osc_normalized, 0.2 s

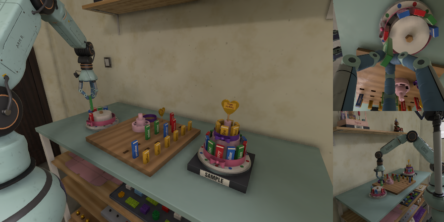R 451 297 1044, -3 0 -100, 94 -34 -3, 6, tips 0 -15 146, 6 7 143, -5 7 143. Base. Camera -73 -555 1286, 79 51 -34, 55 -84 0

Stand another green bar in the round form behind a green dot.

[0.014, 0.163, -0.033, -0.015, 0.003, -0.177, 0.92, 0.000, 0.000, 0.000, 0.000, 0.000, 0.000, 0.000, 0.000, 0.000, 0.000, 0.000, 0.000]
